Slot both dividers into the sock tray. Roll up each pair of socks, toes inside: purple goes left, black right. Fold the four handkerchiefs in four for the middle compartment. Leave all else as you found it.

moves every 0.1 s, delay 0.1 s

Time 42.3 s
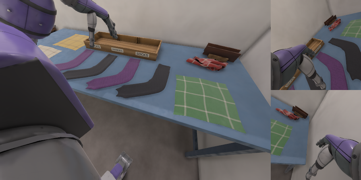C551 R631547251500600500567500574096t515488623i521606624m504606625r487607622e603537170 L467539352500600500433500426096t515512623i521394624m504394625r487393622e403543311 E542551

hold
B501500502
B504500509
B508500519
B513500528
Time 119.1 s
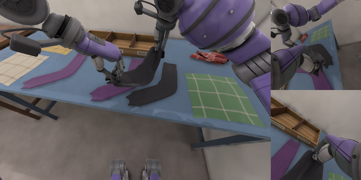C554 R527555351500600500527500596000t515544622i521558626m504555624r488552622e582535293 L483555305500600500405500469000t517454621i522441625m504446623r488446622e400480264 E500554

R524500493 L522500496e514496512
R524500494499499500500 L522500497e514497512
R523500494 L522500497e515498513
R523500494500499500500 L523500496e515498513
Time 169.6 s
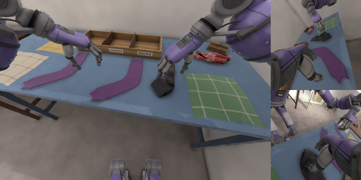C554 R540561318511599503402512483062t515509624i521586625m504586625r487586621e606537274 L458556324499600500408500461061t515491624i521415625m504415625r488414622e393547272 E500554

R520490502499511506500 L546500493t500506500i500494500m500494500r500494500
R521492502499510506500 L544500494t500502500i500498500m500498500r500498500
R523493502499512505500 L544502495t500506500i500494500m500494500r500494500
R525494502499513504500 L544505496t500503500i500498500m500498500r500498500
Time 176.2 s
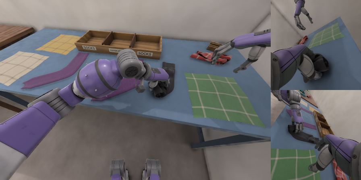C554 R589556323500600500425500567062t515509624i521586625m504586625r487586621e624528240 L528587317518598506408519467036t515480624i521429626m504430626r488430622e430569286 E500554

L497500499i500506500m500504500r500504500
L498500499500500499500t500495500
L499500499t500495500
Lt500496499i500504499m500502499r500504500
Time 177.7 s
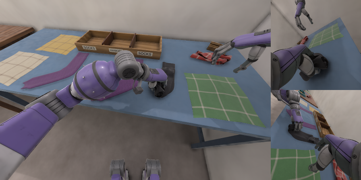C554 R589556323500600500425500567062t515509624i521586625m504586625r487586621e624528240 L527587317519598507408520467011t515468624i521442625m504441625r488446622e429569285 E500554

Lt500508500i500488500m500489500r500489499
L500499500501499499500t500503500i500495500m500496500r500493500
Lt500506501i500493501m500494501r500491500
L500499501500500499500i500497500r500494500
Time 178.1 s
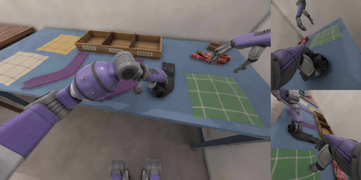C554 R589556323500600500425500567062t515509624i521586625m504586625r487586621e624528240 L527587317521597508409522466026t515474624i521433625m504433625r488434622e428570284 E500554

L501499501500500499500t500508500i500492500m500491500r500490500
L500499500500500498500t500501500i500499500m500499500r500498500
L500498499501500497500t500505500i500495500m500495500r500495500
L499498499502500496500t500502500i500498500m500498500r500498500
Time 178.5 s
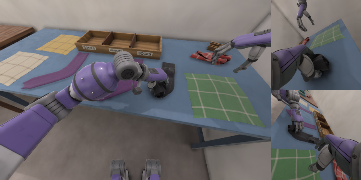C554 R589556323500600500425500567062t515509624i521586625m504586625r487586621e624528240 L527586317524597509409525466036t515479625i521428625m504428626r488427622e427571283 E500554

L498497499503500493500t500506500i500494500m500494500r500494500
L496495499504500489500t500502500i500498500m500499500r500499500
L496495499504500489500t500503500i500497500m500497500r500497500
L496496499504500490500
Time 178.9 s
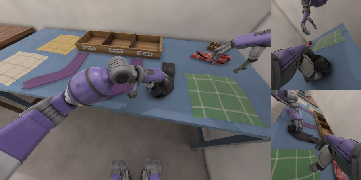C554 R589556323500600500425500567062t515509624i521586625m504586625r487586621e624528240 L527584317535593513413537468045t515483625i521423625m504423626r487423622e424573280 E500554

L497497499503500492500
L498498499502500495500
L499500500501500497500
hold
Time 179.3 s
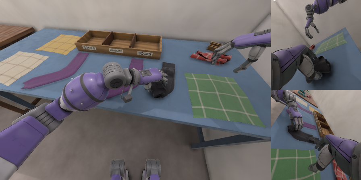C554 R589556323500600500425500567062t515509624i521586625m504586625r487586621e624528240 L526583316544588517417547470048t515484625i521422625m504422626r487421622e420576275 E500554

L500500500
hold
Lt500497500i500502500m500503500r500502500
Lt500494500i500505500m500506500r500505500
hold
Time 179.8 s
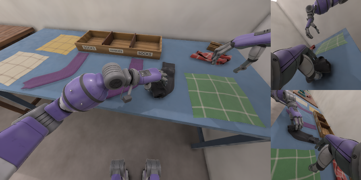C554 R589556323500600500425500567062t515509624i521586625m504586625r487586621e624528240 L526583316545588517417548470045t515483625i521423625m504423626r487422622e420576275 E500554

Lt500495500i500505500m500506500r500505500
Lt500495500i500505500m500506500r500505500
Li500505500m500506500r500505500
Lt500495500i500505500m500506500r500505500
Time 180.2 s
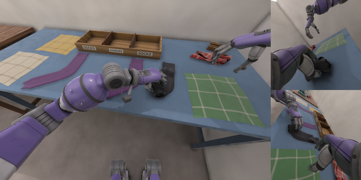C554 R589556323500600500425500567062t515509624i521586625m504586625r487586621e624528240 L526583316545588517417548470030t515476625i521430625m504432626r487430622e420576275 E500554

Lt500495500i500505500m500506500r500505500
Lt500495500i500505500m500506500r500505500
Lt500495500i500505500m500506500r500505500
Lt500495500i500505500m500506500r500505500
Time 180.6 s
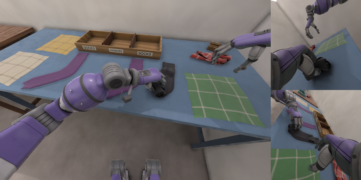C554 R589556323500600500425500567062t515509624i521586625m504586625r487586621e624528240 L526583316545588517417548470018t515471625i521437625m504439626r487436622e420576275 E500554

Lt500494500i500505500m500506500r500505500
Lt500494499i500506500m500507499r500505500
Lt500493499i500506500m500507499r500505500
Lt500492499i500507499m500507499r500505500
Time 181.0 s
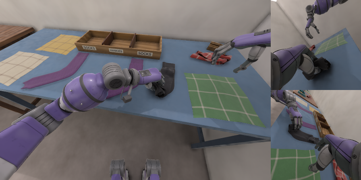C554 R589556323500600500425500567062t515509624i521586625m504586625r487586621e624528240 L526583316545588517417548470009t515468625i522442626m503445626r487442622e420576275 E500554

Lt500497499i499507499m501507499r500505500
Li499507499m501508499r500505500
Li500507499m501503498r500506500
Li500507498r500506500
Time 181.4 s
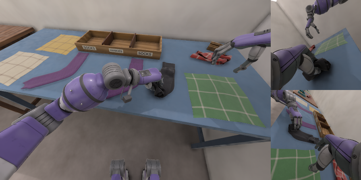C554 R589556323500600500425500567062t515509624i521586625m504586625r487586621e624528240 L526583316545588517417548470008t515471626i521447626m504449627r487448622e420576275 E500554

Lt500491498i500503499m500504498
Lt501487497i499505498m500506498
Lt501482495i499507497m500507497
Lt501482495i499508497m501507497
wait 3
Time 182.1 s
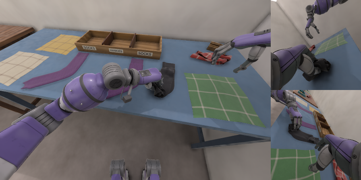C554 R589556323500600500425500567062t515509624i521586625m504586625r487586621e624528240 L526583316545588517417548470007t515470625i521448626m504449627r487452622e420576275 E500554

hold
L501499501499500504500
L503498501497500507500
L504497501496500510500
L504496501495500513500
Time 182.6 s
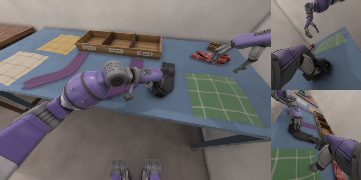C554 R589556323500600500425500567062t515509624i521586625m504586625r487586621e624528240 L527583317538591514414541468007t515470625i521448626m504449627r487452622e423573279 E500554

L505495502495500514500
L505495502495500514500t501482495
L506496501495500514500
L506496502495500514500
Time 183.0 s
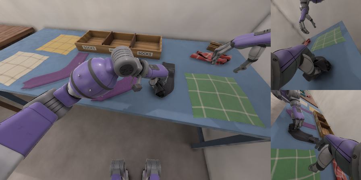C554 R589556323500600500425500567062t515509624i521586625m504586625r487586621e624528240 L528581317518598507408520466006t515470625i521448626m504449627r487452622e432566288 E500554

L506497502495499513500
L506497502494498513500
L506498502494497513500
L507499503495496513500
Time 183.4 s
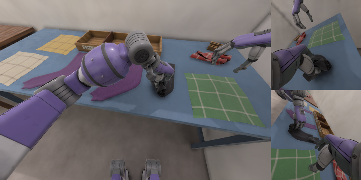C554 R589556323500600500425500567062t515509624i521586625m504586625r487586621e624528240 L530580318498600499407498463006t515470625i521448626m504450626r487452622e442558295 E500554

L507499503495496513500
L507500503494496513500
L507500503494496513500
L507501503494496513500
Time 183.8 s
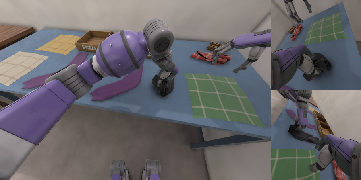C554 R589556323500600500425500567062t515509624i521586625m504586625r487586621e624528240 L532580319479597489412476459006t515470625i521449626m504450626r487452622e454551298 E500554

L508502503494496513500e526477505
L508502504494496512500e524473505
L507503505494496512500e525475502
L507504504493496512500e528477499
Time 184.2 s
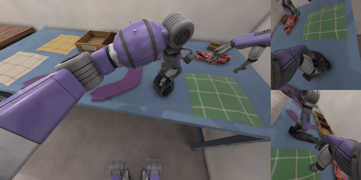C554 R589556323500600500425500567062t515509624i521586625m504586625r487586621e624528240 L534580320463591480420458457006t515470625i521449626m504450626r487452622e462543300 E500554

L507504504493495512500e530478496
L507504504493495511500e533481493
L506505505494496510500e533485490
L505505504495496509500e533487488
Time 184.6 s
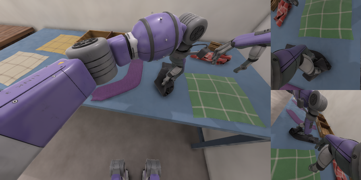C554 R589556323500600500425500567062t515509624i521586625m504586625r487586621e624528240 L537582321448579466434438458006t515470625i521449626m504450626r487452622e480532297 E500554

L503503503496497507500
L502501502498499504500
hold
hold
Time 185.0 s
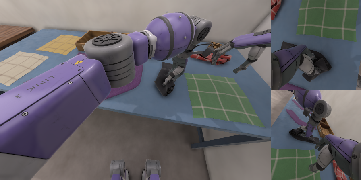C554 R589557323500600500425500567062t515509624i521586625m504586625r487586621e624528240 L538583322443572460441430459006t515470625i521449626m504450626r487452622e488530293 E500554

hold
hold
Lt501483496i499506498m500505498
Lt501487497i499502499m500500499r500496500
Lt500493498i500495499m500493499r500489501
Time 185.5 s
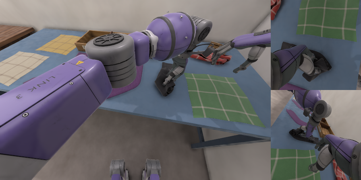C554 R589557323500600500425500567062t515509624i521586625m504586625r487586621e624528240 L538583322443572461441431459006t515470626i521448626m504449626r487451622e488530293 E500554

Lt500492499i500496500m500495499r500492500
L500499500501500499500t500498499i500491500m500491499r500492499
Lt500497499i500496499m500495499r500497499
L501500501501500499500t500503499i500491499m500490499r500492500
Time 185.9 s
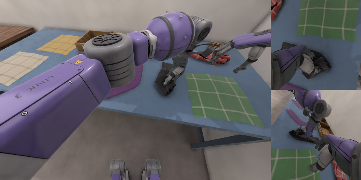C554 R589557323500600500425500567062t515509624i521586625m504586625r487586621e624528240 L538583322444573461440431459012t515467625i521440626m504440625r487442622e487530294 E500554

L502500501501500498500t500501499i500497500m500498500r500497500
L502499501504500495500t500507499i500495500m500495500r500493500
L502499501506500492500t500505500i500499500m500499500r500496500e474495511
L501499501507500490500t500508500i500494500m500494500r500492500
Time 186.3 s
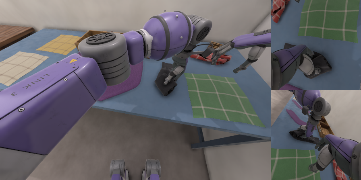C554 R589557323500600500425500567062t515509624i521586625m504586625r487586621e624528240 L539583323448577465436437456021t515471624i521434625m504434625r487435622e484530295 E500554

L501499501507500490500t500503500i500497500m500497500r500497500
L503499502506500489500t500507500i500493500m500493500r500493500
L503499502507500489500t500503500i500498500m500498500r500498500
L502499502507500489500t500507500i500494500m500494500r500493500
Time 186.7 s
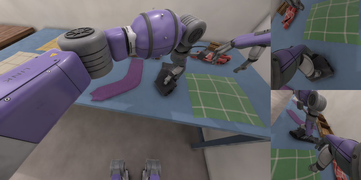C554 R589556323500600500425500567062t515509624i521586625m504586625r487586621e624528240 L541582324462589475427455449036t515478624i521428625m504428625r487427622e470530300 E500554

L502499502507500490500t500503500i500498500m500498500r500498500
L503499502507499490500t500505500i500496500m500495500r500496500
L504499502507500489500m500498500
L504499503507500489500i500497500m500497500r500497500
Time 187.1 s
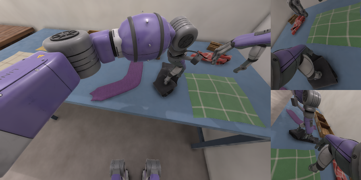C554 R589556323500600500425500567062t515509624i521586625m504586625r487586621e624528240 L543582325478596485421473445045t515483624i521424625m504423625r487423622e461532302 E500554

L503499502507500489500t500502500i500497500m500498500r500497500e483503502
L502497501507500490500
L502494501507500490500t501502500i500498500m500498500r500498500
L501490501505500492500
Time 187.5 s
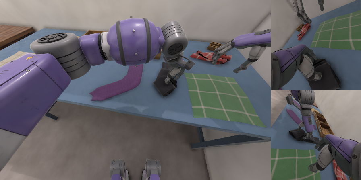C554 R589556323500600500425500567062t515509624i521586625m504586625r487586621e624528240 L544581326493600496418492443049t515485624i521421625m504421625r487420622e453534302 E500554

L499488500504500494500
L499492500
hold
hold
